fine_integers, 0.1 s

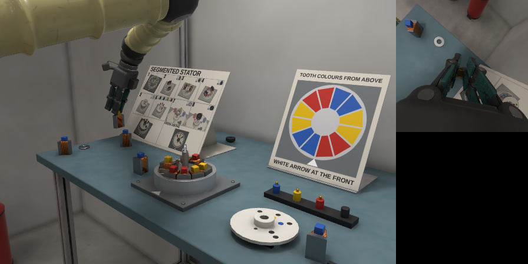R 732 239 135, -17 38 -91, 91 42 1, 16. Base. Camera 92 -854 368, 67 70 -26, 72 -69 0
73211,23891,13490,-14879,-23288,-3376,1559,0,0,0

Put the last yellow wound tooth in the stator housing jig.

70913,19411,16740,-13525,-23978,-3021,0,2,2,1
